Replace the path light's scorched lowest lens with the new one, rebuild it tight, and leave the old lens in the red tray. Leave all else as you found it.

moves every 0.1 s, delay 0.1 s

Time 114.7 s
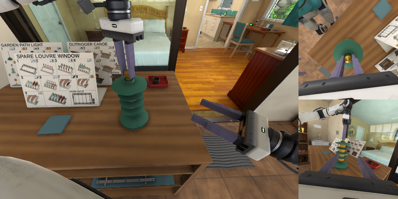C542 R540567313420500560560500580077e631541212 L479553342500600500432500573029e414501308 E521542

L501500500500559500500e501507504
L501500500500560500500
L501500499500560500500
L501500499500559500500e500507503
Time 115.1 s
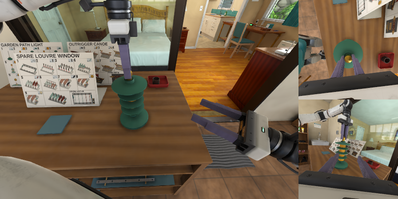C542 R540567313420500560560500580077e631541212 L479553342500600500514500599029e415505310 E521542

L501500499500560500500
L500500499500560500500
L500500499500560500500e500506503
L500500499500560500500e499500500
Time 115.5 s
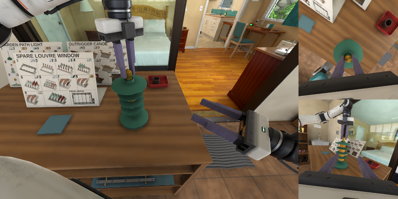C542 R540567313420500560560500580077e631541212 L479552342500600500585500553028e415508311 E521542

L500500499500560500500e499498499
L500500499500561500500
L500500500500561500500
L500500500500557500500e502505503
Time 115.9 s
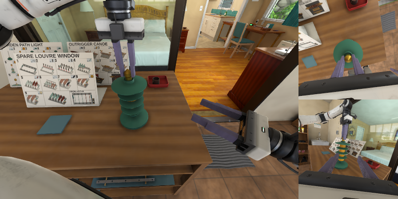C542 R540567313420500560560500580077e631541212 L479553342500600500595500467029e415509312 E521542

L501500500500536501500
hold
L501500500500503500500
hold
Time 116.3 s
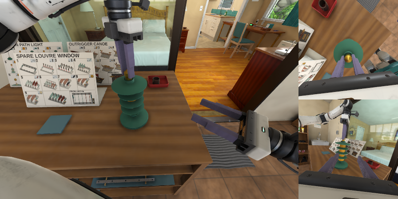C542 R540567313420500560560500580077e631541212 L479552342499600500573500432029e415509312 E521542

L501500500500501499531
hold
L501500500500501500500
hold
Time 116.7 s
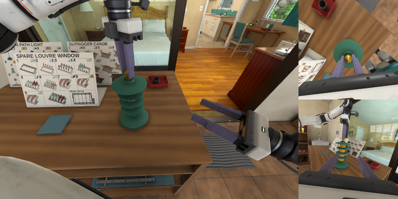C542 R540567313420500560560500580077e631541212 L480552342500600500573500431035e415509312 E521542

L500500500500501500500
hold
L499497500500500500460
L500483500500500500460
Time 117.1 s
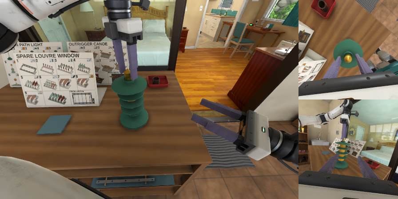C542 R540567313420500560560500580077e631541212 L479552342500600500572500431060e415509312 E521542

L501469499500499500513
L504469495500494500500e509480494
L509477488500487500540e508475490
L520482475500477500540e510469485
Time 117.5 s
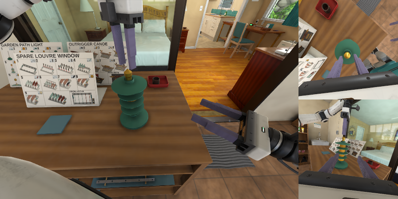C542 R540567313420500560560500580077e631541212 L481540340500600500579500438066e419501310 E521542

L531484462500470500534e515470486
L537486454500473500500e520475488
L538489453500481500500e522479490
L532491459500489500500e521484492
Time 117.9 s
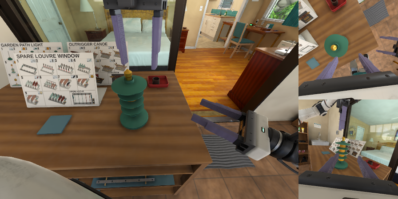C542 R540567313420500560560500580077e631541212 L496534322499600501596501472085e427490304 E521542

L525492468499495499500e517488493
L514496482499498499500
hold
L500500500
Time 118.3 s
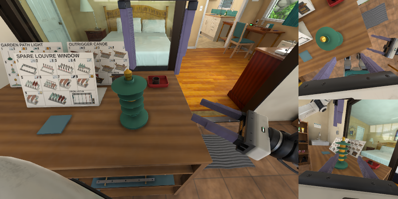C542 R540567313420500560560500580077e631541212 L503532313500600501597501477100e432486302 E521542

hold
hold
hold
hold
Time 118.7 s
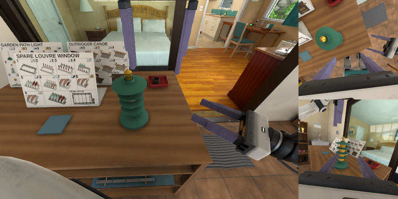C542 R540567313420500560560500580077e631541212 L503532313500600500597500476100e432486302 E521542

hold
hold
hold
hold
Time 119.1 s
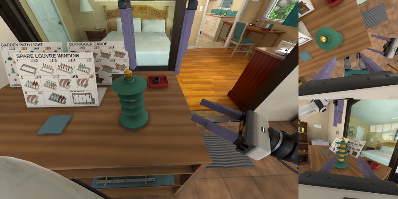C542 R540567313420500560560500580077e631541212 L503532313500600500597500476100e432486302 E521542

hold
hold
hold
hold
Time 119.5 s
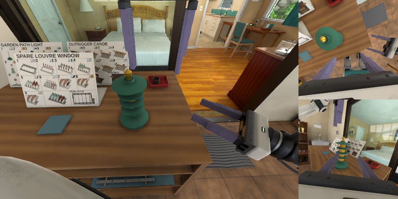C542 R540567313420500560560500580077e631541212 L503532313500600500597500476100e432486302 E521542

done
